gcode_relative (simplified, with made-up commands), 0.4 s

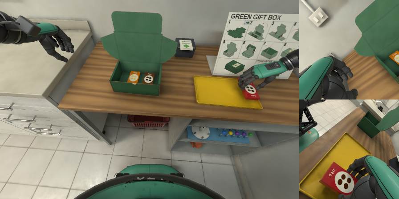R 493 -484 53, 0 0 -100, 9 100 0, 51, tips 16 12 125, 21 79 126, 4 79 125, -13 78 122, -27 75 109. L 498 295 232, 22 -3 -98, -96 15 -22, 29, tips 15 -25 124, 21 -68 126, 4 -69 125, -12 -70 122, -27 -71 109. Base. Head 0 49. Camera 125 -1 479, 57 0 -82, 0 -100 0

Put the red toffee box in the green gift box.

T1 G91 G1 X10.6 Y75.9 Z27.6 A0.0 B0.0 C0.0 S36.4
T2 G91 G1 X0.0 Y0.0 Z0.0 A0.0 B0.0 C0.0 S28.8
